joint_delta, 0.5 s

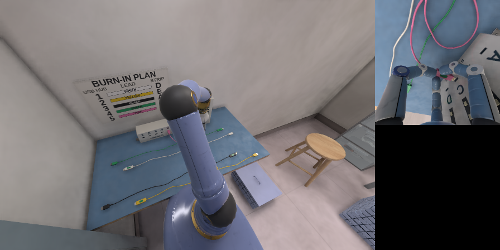R joints -22 33 -54 107 34 54 -46, 486 -150 824, 6 -2 -100, 100 -3 6, 11, tips 0 -11 131, 14 5 133, -14 5 133. Torso joints 395. Base. Camera 15 121 1419, 64 -25 -73, -37 -93 0

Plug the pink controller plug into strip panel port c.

R500483508520517456482489t500502499i491498495m509498495
